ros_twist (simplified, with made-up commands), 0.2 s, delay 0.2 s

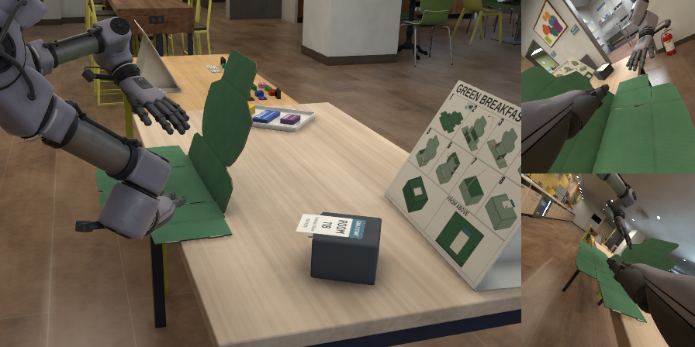R 92 -163 822, 27 28 -92, 63 67 39, 29, tips 56 104 74, 30 143 97, 5 153 102, -20 144 97, -45 123 84. L 274 130 920, 1 -11 -99, -21 97 -11, 29, tips 56 -104 74, 30 -143 97, 5 -153 102, -20 -144 98, -44 -122 85. Base. Camera -426 -1068 1345, 62 70 -35, 76 -66 1

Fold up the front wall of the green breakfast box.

right_twist: {linear: {x: 0.000, y: 0.000, z: 0.000}, angular: {x: 0.00, y: 0.00, z: 0.00}}
right_gripper: {position: 0.029}
right_thumb: {thumb_x: 0.000, thumb_y: 0.000, thumb_z: 0.000}
right_index: {index_x: 0.000, index_y: 0.000, index_z: 0.000}
right_middle: {middle_x: 0.000, middle_y: 0.000, middle_z: 0.000}
right_ring: {ring_x: 0.000, ring_y: 0.000, ring_z: 0.000}
right_little: {little_x: 0.000, little_y: 0.000, little_z: 0.000}
left_twist: {linear: {x: 0.000, y: 0.000, z: 0.000}, angular: {x: 0.00, y: 0.00, z: 0.00}}
left_gripper: {position: 0.029}
left_thumb: {thumb_x: 0.000, thumb_y: 0.000, thumb_z: 0.000}
left_index: {index_x: 0.000, index_y: 0.000, index_z: 0.000}
left_middle: {middle_x: 0.000, middle_y: 0.000, middle_z: 0.000}
left_ring: {ring_x: 0.000, ring_y: 0.000, ring_z: 0.000}
left_little: {little_x: 0.000, little_y: 0.000, little_z: 0.000}
cmd_vel: {linear: {x: -0.020, y: 0.098}, angular: {z: -0.21}}
